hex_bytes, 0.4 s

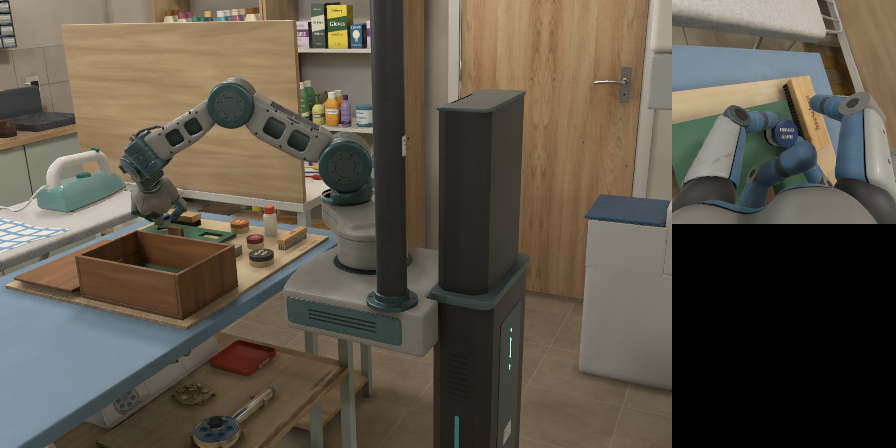R -463 530 1745, -7 71 70, 100 0 10, 31, tips 0 -24 158, 57 0 157, 0 26 158, 24 0 98. Base. Camera 584, -1 31 95, 100 4 0

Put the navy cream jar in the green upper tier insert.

79F8098707E97FE7EDE5D800800800800800800800800800800800800800800800
